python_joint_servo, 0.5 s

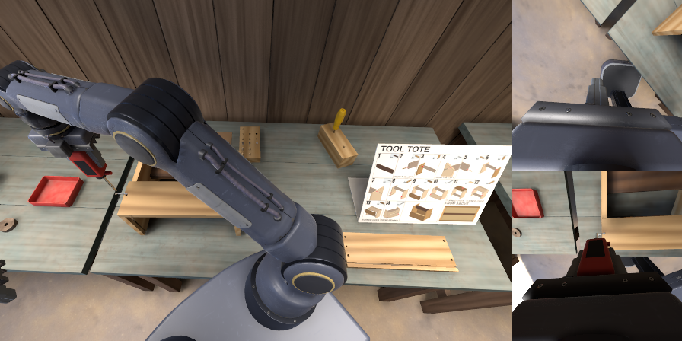R joints -40 60 -21 48 1 81 63, 566 72 341, 2 3 -100, -58 -81 -4, 42. L joints 3 12 -10 112 -22 53 0, 387 321 282, 1 0 -100, 0 -100 0, 0. Torso joints 590. Base. Head -38 56. Camera 30 -41 832, 44 -34 -83, -61 -79 0
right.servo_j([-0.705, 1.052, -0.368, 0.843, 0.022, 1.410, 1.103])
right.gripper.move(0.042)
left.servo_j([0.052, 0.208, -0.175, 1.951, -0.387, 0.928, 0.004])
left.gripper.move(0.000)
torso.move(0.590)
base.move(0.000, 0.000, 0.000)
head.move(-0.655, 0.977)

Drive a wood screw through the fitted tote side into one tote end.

right.servo_j([-0.700, 1.080, -0.370, 0.850, 0.018, 1.408, 1.106])
right.gripper.move(0.032)
left.servo_j([0.053, 0.209, -0.176, 1.952, -0.386, 0.926, 0.002])
head.move(-0.653, 0.977)
